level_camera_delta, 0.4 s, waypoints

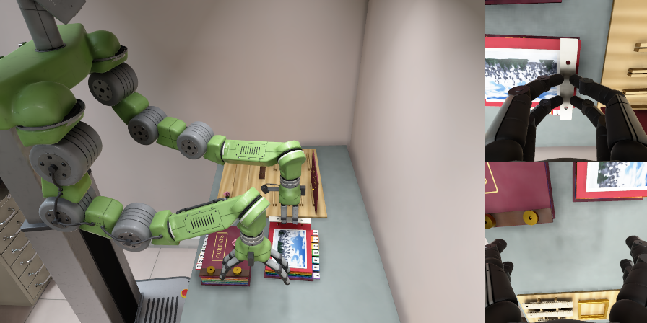R -23 799 590, 0 100 0, 99 0 -14, 126, tips 18 -88 138, 18 88 138, -18 88 138, -18 -88 138. L 100 821 826, 1 100 0, 13 0 99, 7, tips 18 12 145, 18 -11 145, -18 -12 145, -18 14 146. Base. Camera 904, -4 57 82, 100 7 0

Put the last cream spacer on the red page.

R500500500500500500500t500500500i500500500m500500500r500500500 L503507508500500500493t500497499i500507497m500508497r500492497 B500500500
